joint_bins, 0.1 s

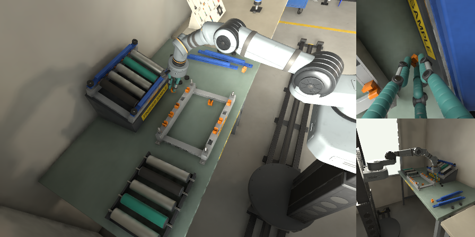R joints -13 23 76 48 -8 46 45, 787 -51 37, 28 0 -96, 90 35 27, 20. Torso joints 865. Base. Camera 329 596 799, 35 -49 -80, -88 -47 -10

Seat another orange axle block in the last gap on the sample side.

127 129 127 129 128 127 128 24 128 128 128 128
